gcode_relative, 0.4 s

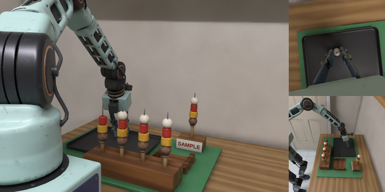R 702 181 863, 33 5 -94, 16 -99 0, 27. Base. Camera -258 -327 1256, 90 39 -22, 40 -92 3

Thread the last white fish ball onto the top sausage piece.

G91 G1 X0.0 Y0.0 Z6.3 A0.0 B0.0 C0.0 S24.6
